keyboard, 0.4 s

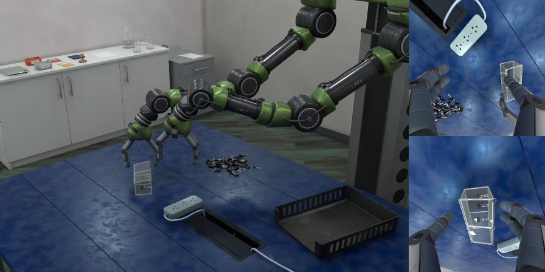R -242 750 1545, 2 98 -20, 99 1 12, 82, tips 0 -50 146, 12 50 146, -12 50 146. L -99 660 1396, -4 100 0, -99 -4 17, 99, tips 0 59 146, 12 -58 147, -12 -58 147. Camera 817, -1 39 92, 100 2 0

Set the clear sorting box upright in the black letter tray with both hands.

R> f18 x14 thumb 0 6 0 index 0 -6 0 middle 0 -6 0
